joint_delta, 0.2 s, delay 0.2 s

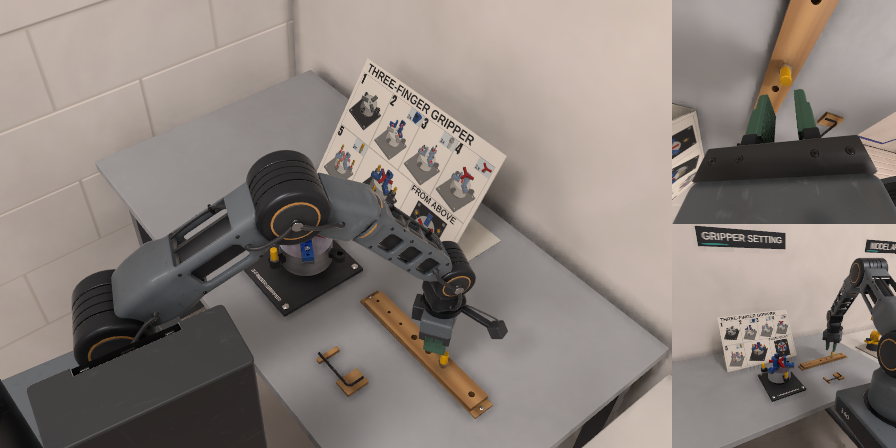R joints 104 50 88 0 42 35, -61 -498 87, 0 1 -100, -66 75 0, 26. Torso joints 564. Base. Camera -637 24 1162, 61 -34 -72, -49 -87 -1

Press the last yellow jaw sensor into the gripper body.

R520532449502518519500 B500500500
